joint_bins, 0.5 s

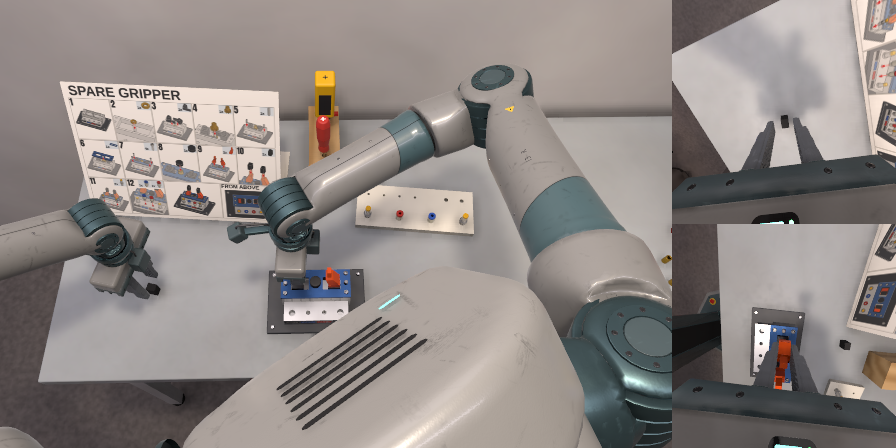R joints 71 19 -104 115 66 -80 30, 436 -15 115, -1 0 -100, 94 -33 -1, 20. L joints 78 44 -117 103 70 -58 -54, 531 275 52, 0 0 -100, 86 -51 0, 34. Torso joints 931. Base. Camera 72 36 1053, 42 -15 -90, -31 -95 1

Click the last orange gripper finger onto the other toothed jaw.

128 127 128 127 129 128 127 21 128 128 128 128 128 128 129 69 128 128 128 128
